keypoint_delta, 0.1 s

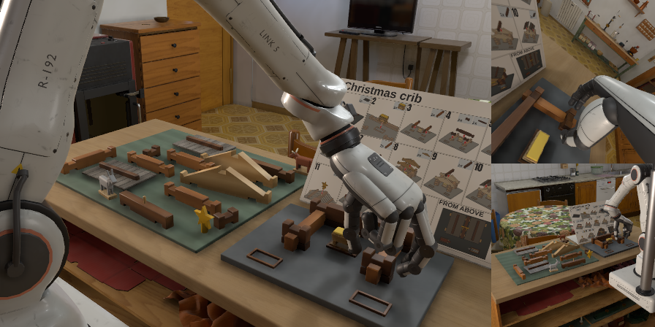R 232 439 652, 1 100 1, 81 0 -58, 65, tips 21 23 177, 34 109 178, 9 110 178, -14 56 89, -30 55 82. Base. Camera 502, 0 39 92, 100 -1 0

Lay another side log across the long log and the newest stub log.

R496481503512500490489500510t500510500i500491500m500491500r500502505l500500502 B500500500
